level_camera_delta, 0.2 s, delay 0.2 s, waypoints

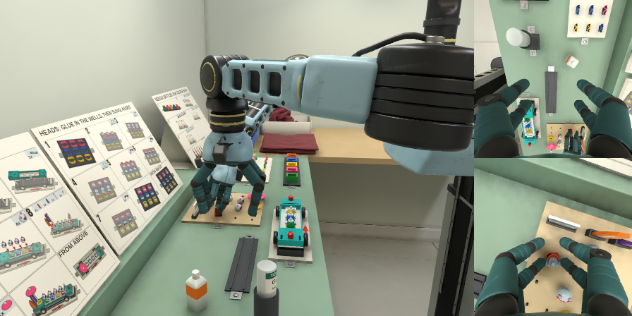R -74 410 918, -33 94 -6, -17 0 98, 21, tips 18 -20 131, 19 17 130, -19 20 131, -19 -20 131. L -17 249 566, 0 100 0, -99 0 14, 69, tips 19 43 131, 19 -43 131, -19 -43 131, -19 43 131. Base. Camera 450, 0 28 96, 100 1 0

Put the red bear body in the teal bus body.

R502495499500500501499t500500500i500499500m500498499r500503499 L500501500500500500499i500500500m500500500r500500500 B500500500
